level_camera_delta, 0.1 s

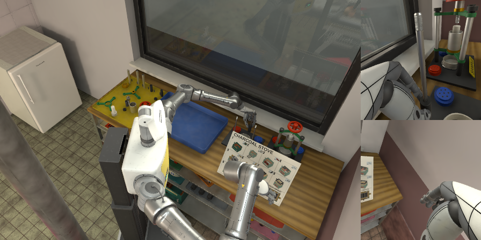R 310 1152 610, 0 100 0, 100 0 -8, 104, tips 9 -10 133, 25 112 135, 6 113 135, -11 113 131. L 471 1529 1342, 8 87 -48, -99 0 -17, 8, tips 16 -33 134, 17 -64 135, 7 -49 67, -11 -47 60. Base. Camera 2407, -1 74 67, 100 1 0

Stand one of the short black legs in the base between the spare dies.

R500500500t500500500r500500500 L500523500500500500492t505483495i502515494m500500500r500500500
